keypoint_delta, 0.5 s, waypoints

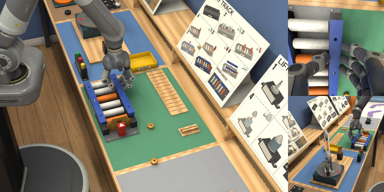R -94 1168 1328, 5 100 1, 93 -5 35, 20, tips 0 -26 175, 30 18 178, 0 18 178, -30 18 178. Base. Camera 1238, 1 68 73, 100 -1 0

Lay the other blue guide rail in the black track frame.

R502511500492501498500501501t500498500i500501500m500501500r500501500
